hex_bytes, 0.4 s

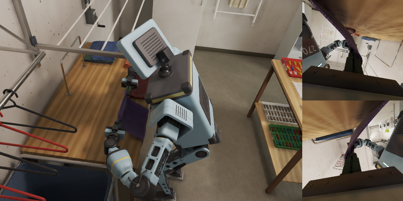R -96 1072 1188, -11 13 -98, 99 0 -11, 4. L -127 1081 942, 12 15 98, -99 -1 12, 3. Base. Camera 1994, 4 69 73, 100 -6 0

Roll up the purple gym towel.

800800800800800800F2F800800800800800800FA77DC802800
